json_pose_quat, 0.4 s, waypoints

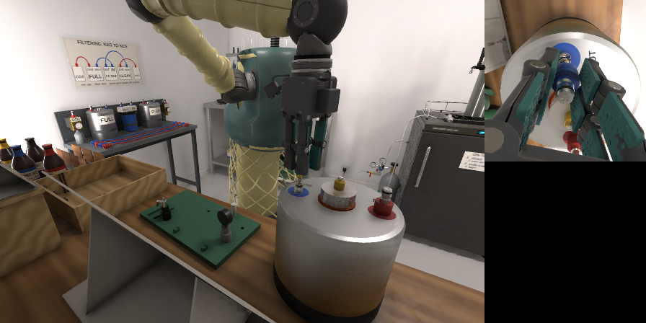R 805 -295 1064, 1 0 -100, -31 95 0, 23. Camera 1137 -520 1219, -88 28 -38, 31 95 -1
{"arm": {"position": [0.805, -0.295, 1.064], "rotation": [0.004, -0.156, 0.988, 0.001], "gripper": 0.023}}

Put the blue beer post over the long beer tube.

{"arm": {"position": [0.804, -0.296, 1.044], "rotation": [0.006, -0.155, 0.988, 0.001], "gripper": 0.012}}
